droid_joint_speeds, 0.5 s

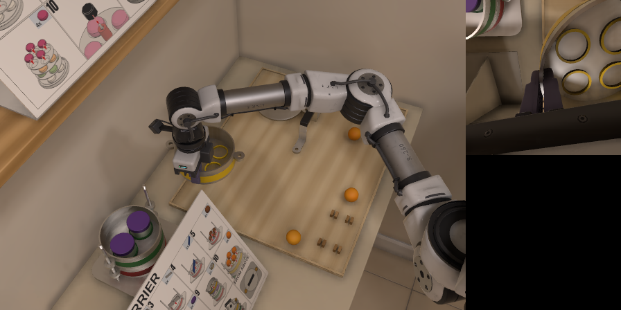R joints 47 102 -87 90 -78 93 26, 791 -16 1046, 0 1 -100, 29 -96 -1, 4. Torso joints 687. Base. Camera 329 495 1954, 36 -52 -78, -85 -52 -5

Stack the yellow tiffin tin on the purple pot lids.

[-0.40, 0.05, 0.12, -0.20, 0.01, 0.17, -1.27, 1.00, 0.000, 0.000, 0.000, 0.000]
